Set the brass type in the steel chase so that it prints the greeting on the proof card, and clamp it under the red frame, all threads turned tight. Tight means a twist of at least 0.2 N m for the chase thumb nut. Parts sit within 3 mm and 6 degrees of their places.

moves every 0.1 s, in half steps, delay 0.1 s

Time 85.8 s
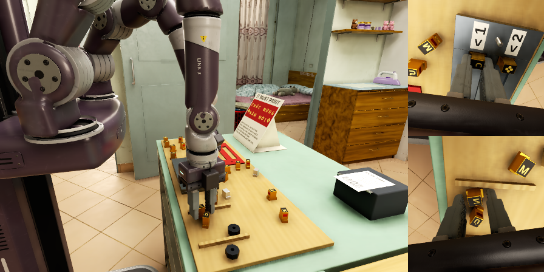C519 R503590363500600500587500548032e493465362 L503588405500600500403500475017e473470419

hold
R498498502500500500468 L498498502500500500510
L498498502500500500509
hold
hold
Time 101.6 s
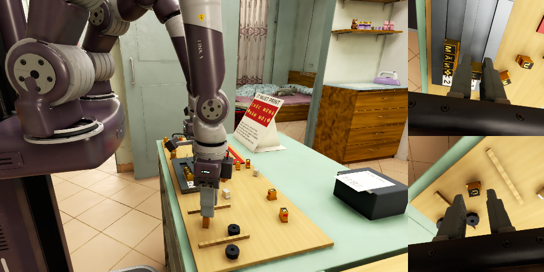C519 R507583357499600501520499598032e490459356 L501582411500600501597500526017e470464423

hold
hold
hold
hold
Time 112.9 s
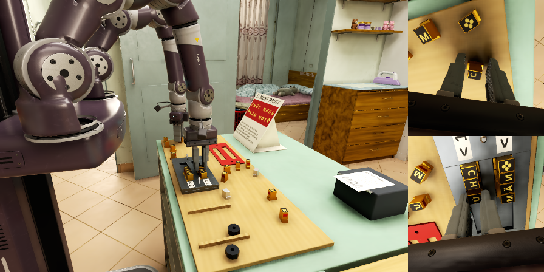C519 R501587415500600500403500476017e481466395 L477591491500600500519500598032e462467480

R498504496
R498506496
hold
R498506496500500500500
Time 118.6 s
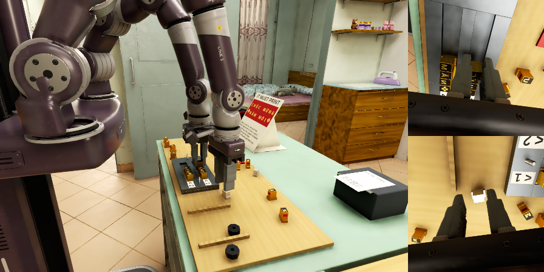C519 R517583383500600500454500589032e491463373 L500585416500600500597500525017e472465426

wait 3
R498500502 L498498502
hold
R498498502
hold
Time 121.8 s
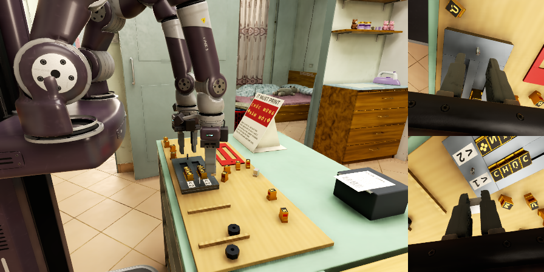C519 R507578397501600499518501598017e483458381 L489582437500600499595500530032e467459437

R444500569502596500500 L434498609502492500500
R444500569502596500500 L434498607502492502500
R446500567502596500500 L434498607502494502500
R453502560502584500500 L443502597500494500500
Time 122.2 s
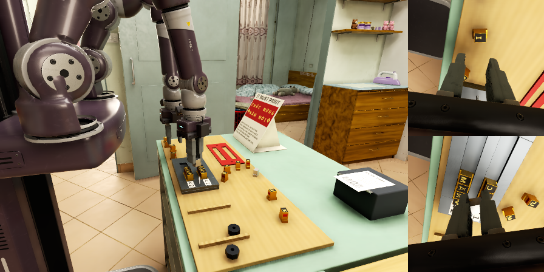C519 R495578412501600499578500563017e476458390 L475582460500600500593500535032e463456455

R461504546502564500500 L458508574500494500500
R477516525502542502500 L476508545
R492532502 L493500520
R499534488502504500500 Le459504480
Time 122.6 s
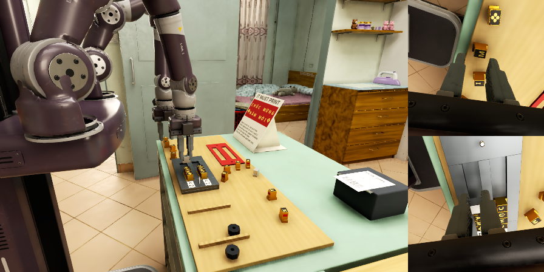C519 R489581420500600499597501526017e471460397 L466584474500600499592500538032e461458471

Le463504478
R498504496 Le467504480
L498498500
Le471506482
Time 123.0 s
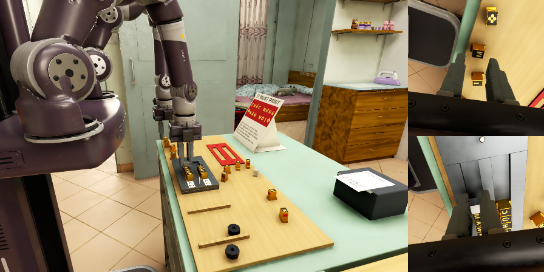C519 R489584419500600500597500525017e473463398 L467583475500600500592500538032e459457471

hold
hold
R498502494 L500508498500498500500
R499506490500502500500 L500518500
R498508492 L500526500500498500500
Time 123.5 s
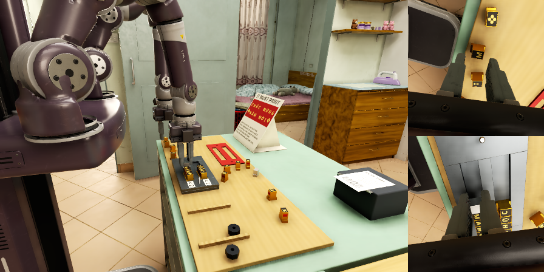C519 R489585419500600500597500525017e473464398 L467584475500600500592500539032e459458471

R498508496 L500526500
R498508496 L500520498
R498506496 L498512498
R500504496 L498504498
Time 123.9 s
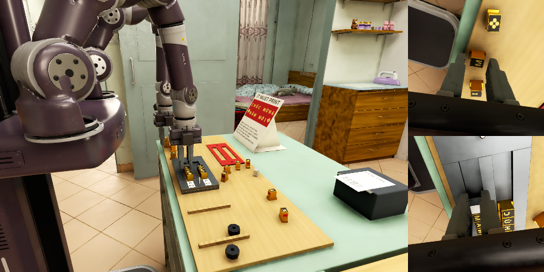C519 R489587418500600500597500524017e474465399 L467590475500600500592500540032e462463472

R500504498 Le475502487
Le475504485
R498500498
hold
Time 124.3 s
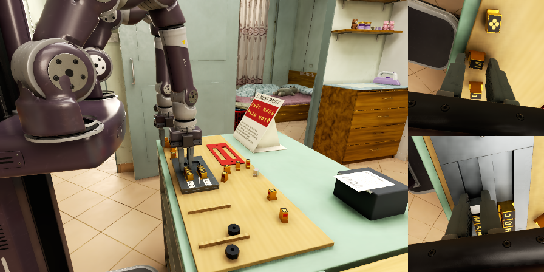C519 R489588418500600500597500524017e474466399 L467591475500600500592500540032e460464471

hold
hold
hold
R498498496
L498498496
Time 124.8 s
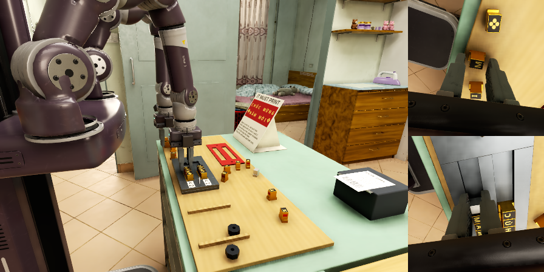C519 R489588417500600500597500524017e474466399 L467591475500600500592500540032e460464471

Le492500496
hold
hold
R498498498500500500510 L498498498500500500468
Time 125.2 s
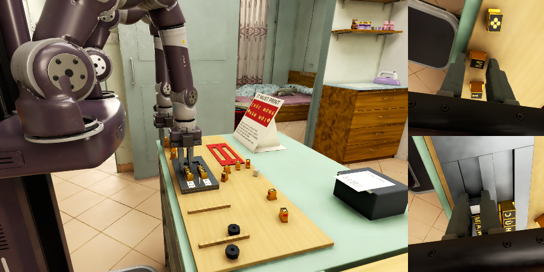C519 R489588417500600500597500524017e474466399 L467591475500600500592500540032e459465471

R498498498500500500509
hold
hold
R500494498 L498494498
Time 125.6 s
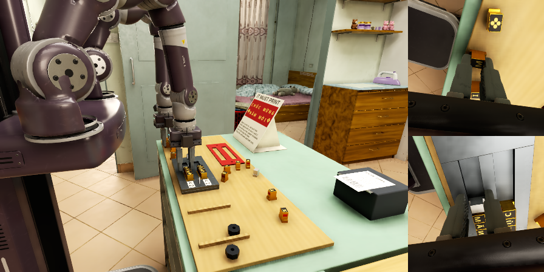C519 R489588417500600500597500524026e474466399 L467591475500600500592500540017e459464471

R500474498 L498472498
R504454498500498500506 L500450496500496500500
R524464497500490500500 L505442484502476500500
R554486497500478500500 L512448469502450500500
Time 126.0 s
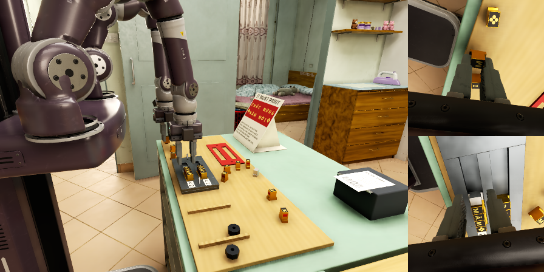C519 R490582417500600500597500526032e473462396 L467584474500600500590500543017e456459469

R590498495500464500500 L521468451500422500500
R616500494500454500500 L528488435498398500500
R628502495500450500500e535518490 L530498430500386500500e542496458
R628502495500450498500 L526500429500386500500e540498456
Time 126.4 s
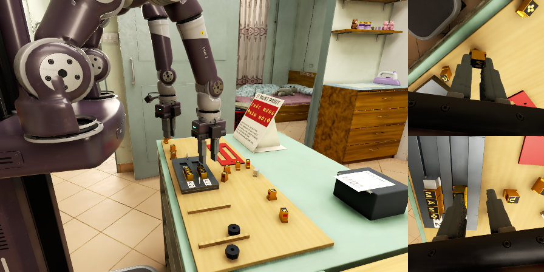C519 R511581417499600500586501552032e482465393 L472578463500600501548499588017e455453459

R628500495500450498500 L526500429500386500500e523504451
R622502495500450498500 L524500427500384500500e515506449
R600506495500460498500 L526500427500386498500
R574512496500472498500 L528500427500386498500
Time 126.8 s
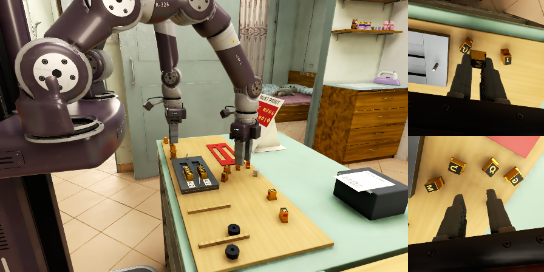C519 R537581416499600500561501579032e494475390 L477578448499600501465499594017e460453448

R538510498500484498500 L526500429498386498500
L526500429498386498500
L526498429500386498500
R498498500 L526500431500388498500
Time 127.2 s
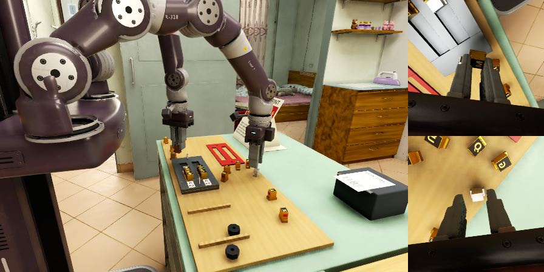C519 R545583415499600500553500585032e500482389 L483578433500600501407499536017e462455438

L521504443498408498500
L514512457498434500500
L510528470498464500500
L505538480
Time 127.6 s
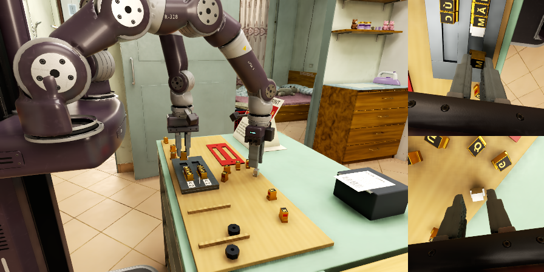C519 R545583415499600500553500585032e500482389 L487579423500600500402500481017e464457430

L501526490500498498500
L498508496
hold
L498498500
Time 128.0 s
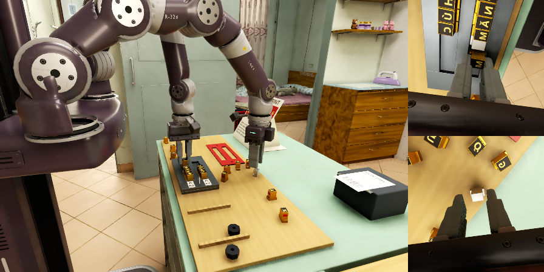C519 R545583415499600500553500585032e499481389 L488585420500600500403500475017e467462427

hold
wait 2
R498500502 L500500502
hold
hold
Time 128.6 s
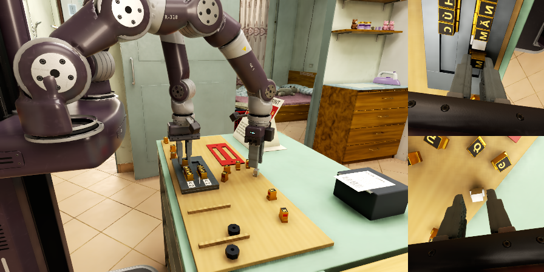C519 R545583416499600500553500585032e499482389 L488585421500600500403500475017e467462427

hold
R498506502 L500500496
R496516502500502498500 L500504494
R496524502 L500508496
R496526502 L500510500
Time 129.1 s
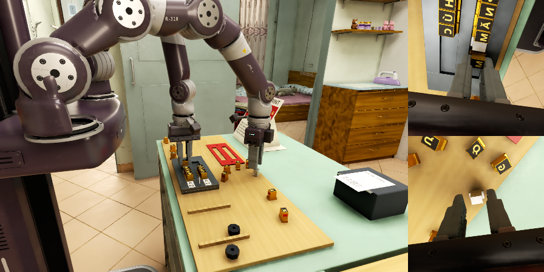C519 R544585416500600500554500584032e500483390 L488586420500600500403500475017e468463427

R496520502500500500500 L498508498
R498512502 L498506498
L498504498
L498504498
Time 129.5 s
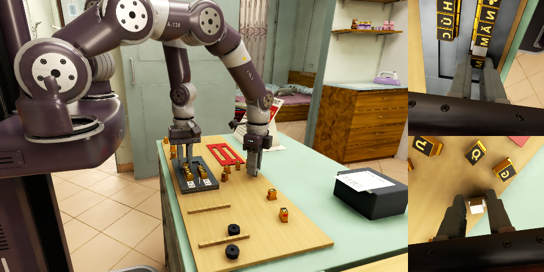C519 R544590416500600500554500584032e500486390 L489588420500600500403500475017e469464426

hold
L498502500
hold
hold
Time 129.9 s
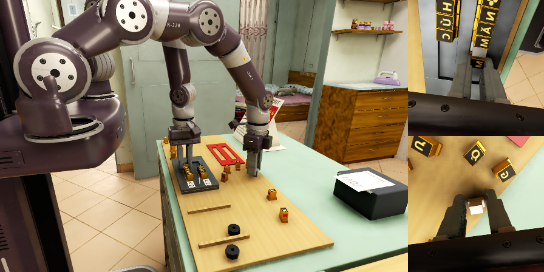C519 R544590417500600500554500584032e501486391 L489588420500600500403500475017e469465426

R498500498
R500500496500500500468 L498502500500500500510
L498502500500500500509
hold
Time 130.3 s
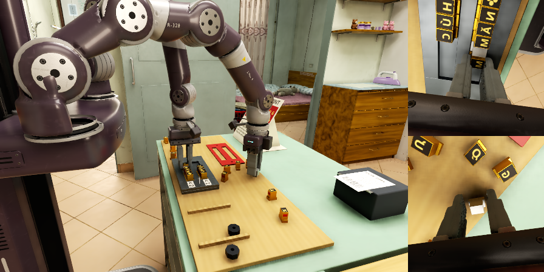C519 R544590416500600500554500584032e501487390 L489588420500600500403500475028e469465426

hold
R496494500 L498494500
R498472500 L498472500
R496450502 L498452502500502500506
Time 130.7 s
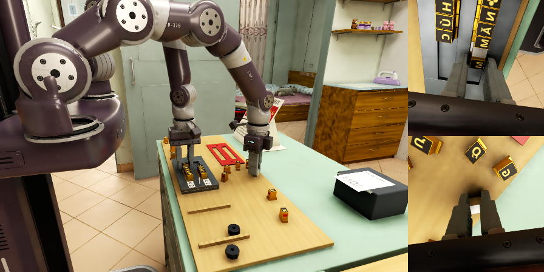C519 R544590416500600500554500584017e501486390 L489588420500600500403500475026e469465426

R484442503500506500500 L493460512500522500500
R468448504500514500500 L489484527500546502500
R450468507500524500500 L484496543500574502500
R435488509500530502500 L479500555500594500500
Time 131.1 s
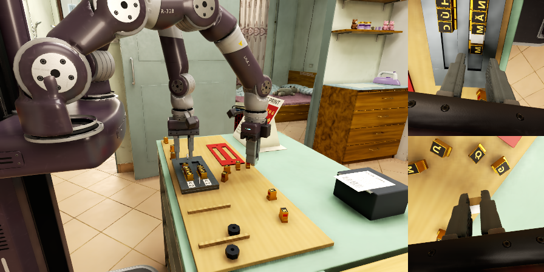C519 R541579417501600500558499581017e497477389 L488581422500600500400500492032e465459429

R429496510500532502500 L477500561500604500500
R427498510500534502500 L475498563500608500500
R427498510500534500500 L475498561500608500500
R427498510500534500500 L477498559500606500500
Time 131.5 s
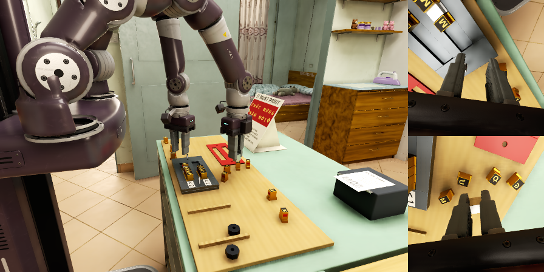C519 R527578419500600500576500565017e489470391 L483582435500600500421500562032e465457438

R427498510500532502500 L477498561500606502500
R427498510500532502500 L477498561500608500500
R429498510500534500500e471478516 L477500561500606500500e497498526
R431500508500532500500 L477498561500606500500e489500547
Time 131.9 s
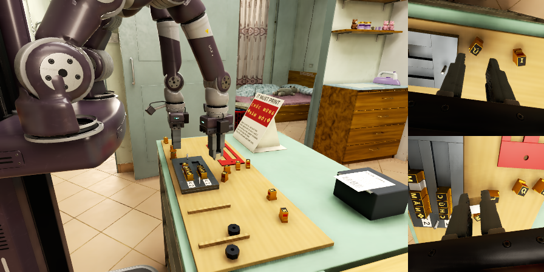C519 R512578421500600500589500545017e481465393 L479581448500600499489501599032e464456448

R444502507500526502500 L477498561500606500500
R458508504500518502500 L479500559500604500500e485502549
R478524495500510500500 L481506547500584500500e488508539
R495536486 L488510533500560500500e487512527
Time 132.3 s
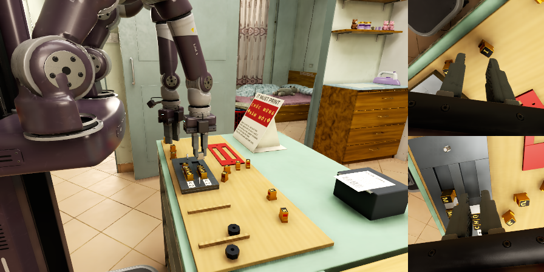C519 R499579423500600499596500526017e476463397 L474582462500600500563500578032e463456459

R501526488502500500500e516516507 L495506518500534500500e491510514
L500500506
hold
hold
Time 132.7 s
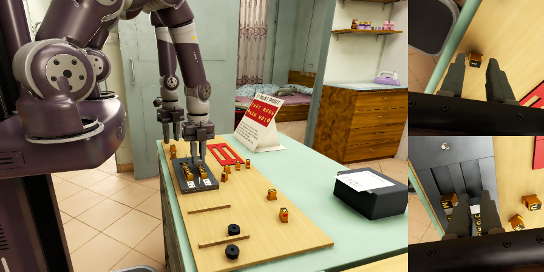C519 R499584421500600500597500525017e478466398 L473583467500600500582500557032e461458463

L498498498
R500498498
hold
R500498496
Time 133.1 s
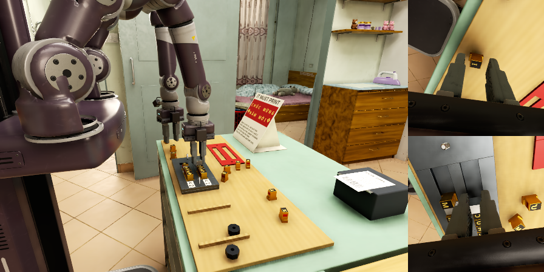C519 R499584421500600500597500525017e478466398 L472584467500600500582500557032e461458462

hold
R500498498
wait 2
R498504496
R496508494
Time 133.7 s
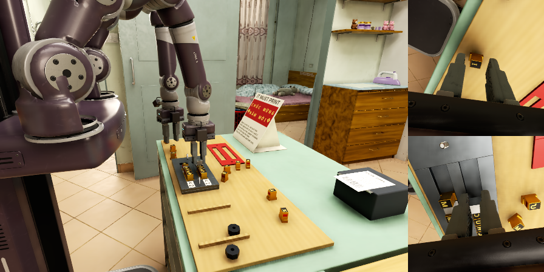C519 R499584421500600500597500525017e478466398 L472584467500600500582500557032e461458462

R498510494
R498510496
R498508498
R498506498
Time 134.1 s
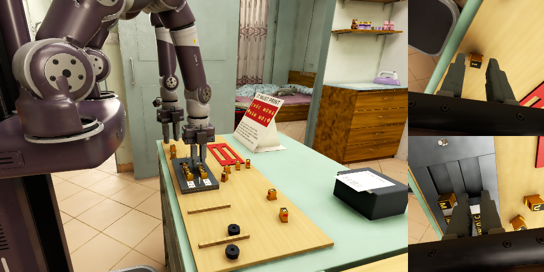C519 R499587420500600500597500525017e479467398 L472584467500600500582500557032e461458462

R500504496
R500504496
R498502498
hold
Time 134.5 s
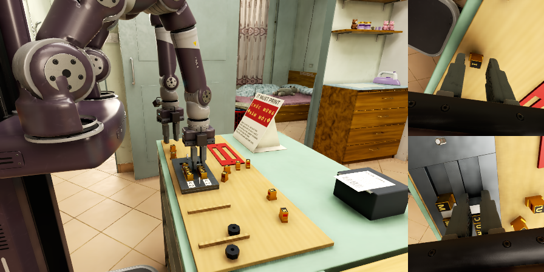C519 R499588420500600500597500525017e480468398 L472584467500600500582500557032e461458462

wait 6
R498500498500500500510
R498500498500500500509
R498498500
hold
hold
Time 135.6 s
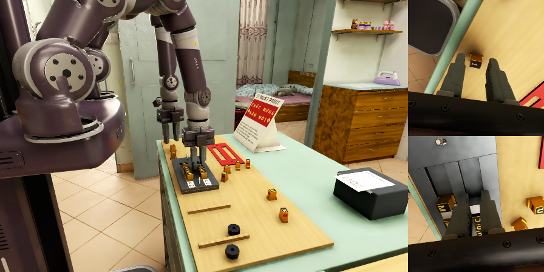C519 R499588420500600500597500525023e480469398 L472584467500600500582500557032e461458462

hold
R498484498
R500458498
R512454501500488500506
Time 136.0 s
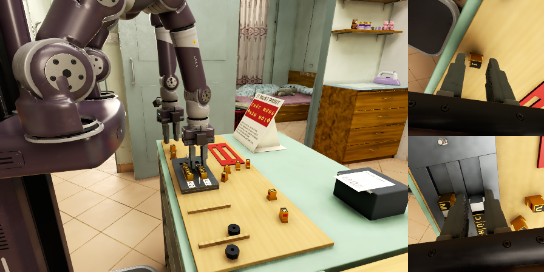C519 R499586420500600500597500525026e479468398 L472584467500600500582500557032e461458462

R534474504500466500500
R564492509500438500500
R589500513498412502500
R605500516500398500500
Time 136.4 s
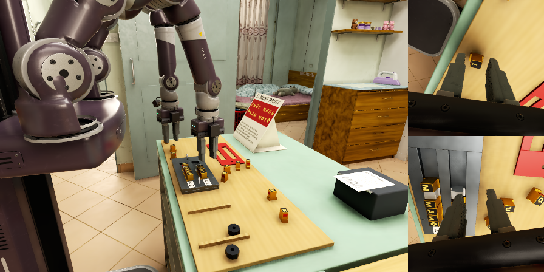C519 R509581422500600500583500556032e481465396 L472584467500600500582500557032e461458462

R611500516500392500500
R599504515500402500500
R575512512500424498500
R548512507502452498500
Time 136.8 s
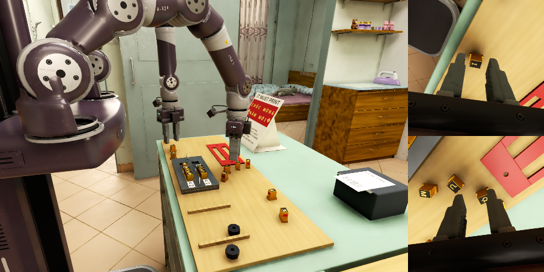C519 R531582425499600499524501597032e492475395 L472584467500600500582500557032e461458462

hold
R504500498500496498500
hold
R498498500
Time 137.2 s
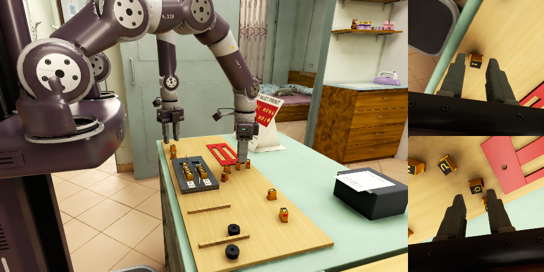C519 R535583426499600500509500600032e495480396 L472584467500600500582500557032e461458462

R498502500500498500500
R496512502500492500500
R496520502502490500500
R496526502502492498500
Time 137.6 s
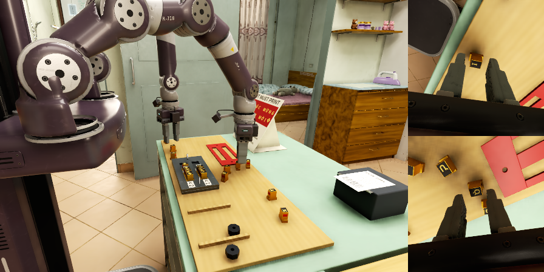C519 R535585426499600500506501600032e495481396 L472584467500600500582500557032e461458462

R496524500500496498500
R496518500500498500500
R498508498500500500468
hold
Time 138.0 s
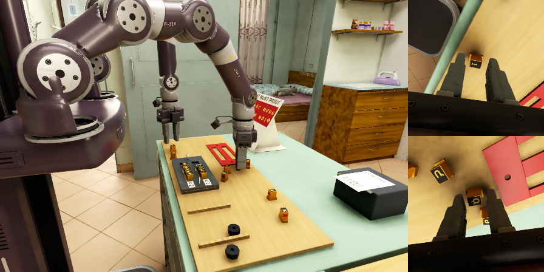C519 R535590427500600500503500600031e496484397 L472584467500600500582500557032e461458462

hold
hold
R500486500
R500462500
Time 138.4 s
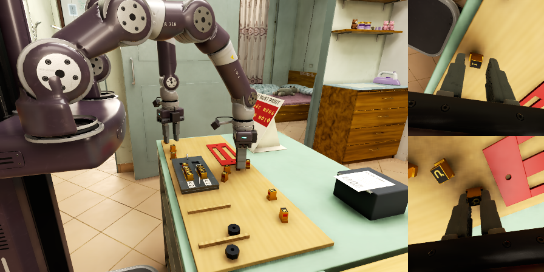C519 R535590426500600500503500600017e496484397 L472584467500600500582500557032e461458462

R490444499500488500500
R470442498500468500500
R448456499500444502500
R426478500500420502500
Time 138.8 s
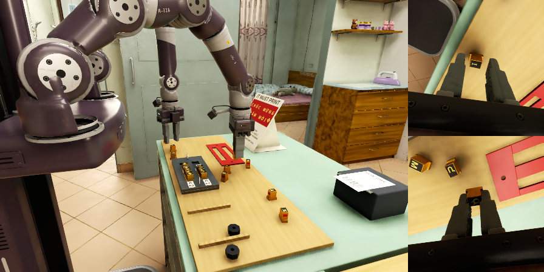C519 R531579427501600500487500599017e492476396 L472584467500600500582500557032e461458462

R414494499500406502500
R408498499498402502500
R408498499498402502500
R408498499500400502500
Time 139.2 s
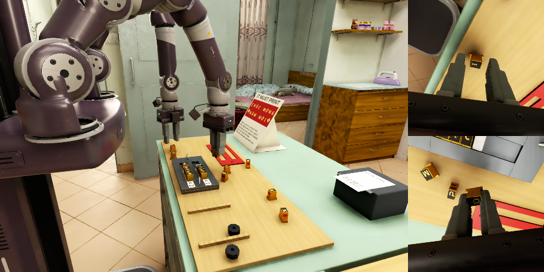C519 R513578427501600500427501568017e483468397 L472584467500600500582500557032e461458462

R408498499500400502500
R408498499500400502500
R418500500500412502500
R436504499500430502500
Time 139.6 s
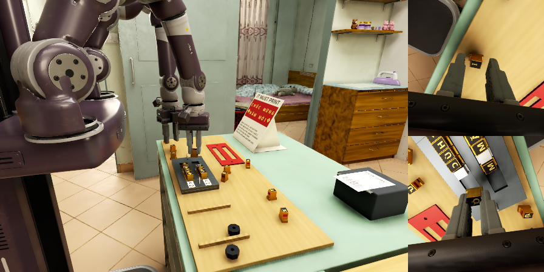C519 R494578427501600500400501502017e473462399 L472584467500600500582500557032e461458463

R460516496500456502500
R483532487500480502500
R497534486
hold
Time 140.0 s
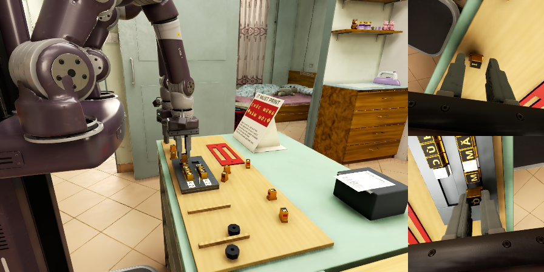C519 R487583425500600500403500475017e470463401 L472584467500600500582500557032e461458462

hold
R498498498
hold
R498500496 L500504498500502500500
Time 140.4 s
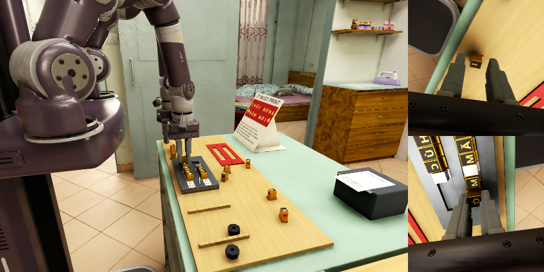C519 R487584425500600500403500475017e471465401 L472584467500600500582500557032e461458462

R498504494 L500512500500506500500
R498508492e502502502 L500522500500508500500e506522502
R498508494 L498530500
R498508496 L498526498500504498500
